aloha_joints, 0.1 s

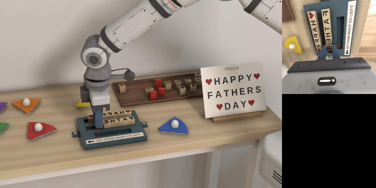R joints -49 52 79 -9 45 159, 505 481 43, 12 -3 -99, -97 23 -13, 19. Torso joints 497. Base. Camera -492 886 743, 76 -41 -50, -47 -88 1
[-0.862, 0.914, 1.384, -0.157, 0.792, 2.774, 0.17, 0.497, 0.000, 0.000, 0.000]

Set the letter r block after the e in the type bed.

[-0.865, 0.915, 1.386, -0.158, 0.789, 2.778, 0.00, 0.497, 0.000, 0.000, 0.000]
